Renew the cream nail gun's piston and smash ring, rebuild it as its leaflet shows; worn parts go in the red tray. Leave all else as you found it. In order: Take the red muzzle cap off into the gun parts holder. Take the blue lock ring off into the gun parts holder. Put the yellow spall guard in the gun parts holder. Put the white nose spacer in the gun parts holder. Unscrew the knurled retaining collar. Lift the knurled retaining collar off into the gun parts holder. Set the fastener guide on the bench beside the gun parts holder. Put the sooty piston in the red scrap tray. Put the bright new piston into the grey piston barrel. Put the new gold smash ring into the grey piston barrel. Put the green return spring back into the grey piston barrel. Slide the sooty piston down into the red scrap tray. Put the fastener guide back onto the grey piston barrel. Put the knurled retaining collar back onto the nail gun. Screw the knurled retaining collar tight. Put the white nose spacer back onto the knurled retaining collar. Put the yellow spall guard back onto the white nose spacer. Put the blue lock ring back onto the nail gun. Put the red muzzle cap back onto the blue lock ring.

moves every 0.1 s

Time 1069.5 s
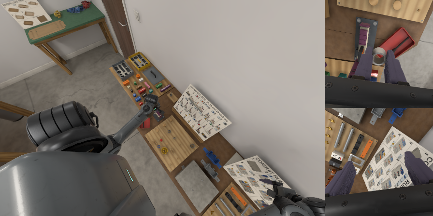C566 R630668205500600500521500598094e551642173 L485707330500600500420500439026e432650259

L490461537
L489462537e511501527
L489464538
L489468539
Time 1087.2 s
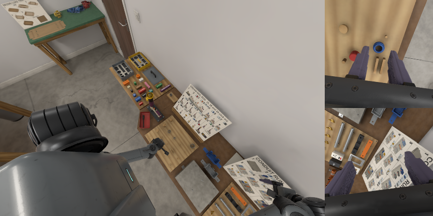C566 R630668205500600500521500598094e551642173 L494753267500600500421500439038e428646239

L500518501
L499515500500500500477
L500511500
L500507499
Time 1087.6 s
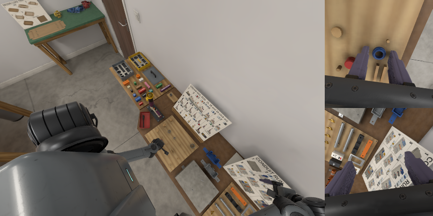C566 R630668205500600500521500598094e551642173 L493761267500600500421500439033e432647240

hold
L500502500
hold
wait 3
L500496500
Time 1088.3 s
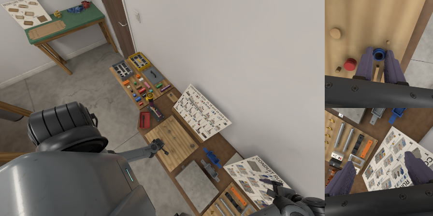C566 R630668205500600500521500598094e551642173 L493761267500600500421500439024e432647240

L500489500
L500481500
L499476501
L498471509e482497500
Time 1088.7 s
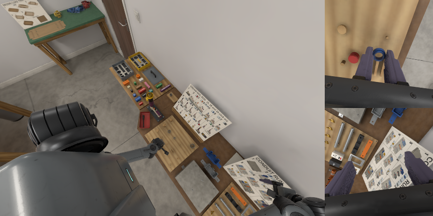C566 R630668205500600500521500598094e551642173 L493754267500600500421500439024e428645238

L496468518e482498505
L494467529e484499507
L494467537e488500508
L493468541e491500509
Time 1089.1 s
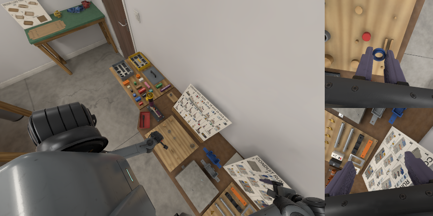C566 R631669210500600500519500598094e552643176 L492743279500600500421500438024e421646242

L492469542e495501509
L492469542e499502508
L492469542e502503508
L492469542e505504509
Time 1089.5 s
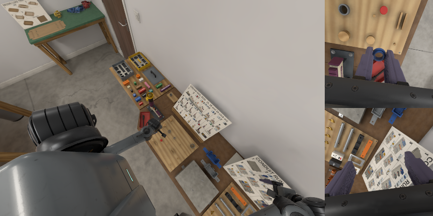C566 R630668205500600500521500598094e551642173 L488725297500600500421500439024e420646244

L493470542e508505510
L493470541
L492469541
L492469541
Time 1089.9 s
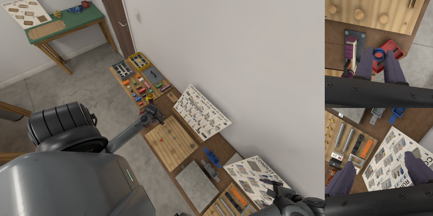C566 R630668205500600500521500598094e551642173 L484711316500600500421500439024e424648249

L493470541
L493470542
L492469542
L492469542
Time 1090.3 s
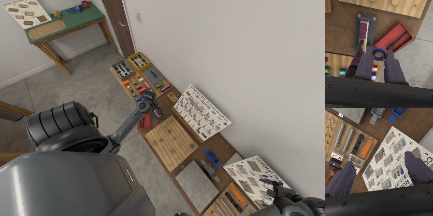C566 R630668205500600500521500598094e551642173 L481698334500600500421500439024e432650259

L492470542
L492472543
L492476543
L493485541
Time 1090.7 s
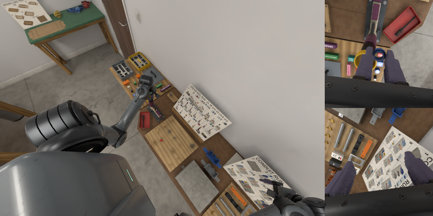C566 R630668205500600500521500598094e551642173 L477685353500600500421500439024e439651274

L493496535
L495505523
L498510512
L499508504
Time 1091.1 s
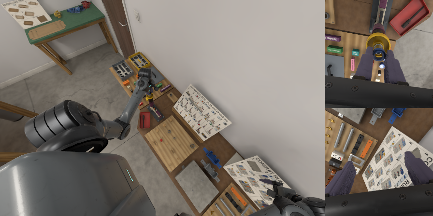C566 R630668205500600500521500598094e551642173 L475686364500600500421500439024e442649282

L500502501
hold
hold
L500503500
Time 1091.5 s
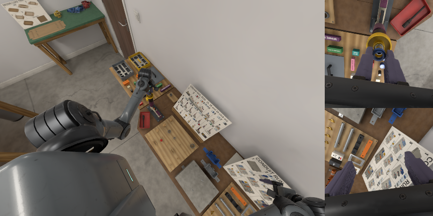C566 R630668205500600500521500598094e551642173 L475687364500600500421500439024e442649282

L500507499
L500509499
L500510499
L500511500
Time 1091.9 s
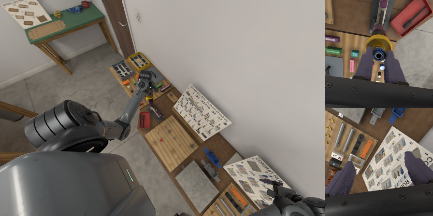C566 R630668205500600500521500598094e551642173 L475691364500600500421500439024e443650281

L500512500
L500511500
L500510500
L500511498
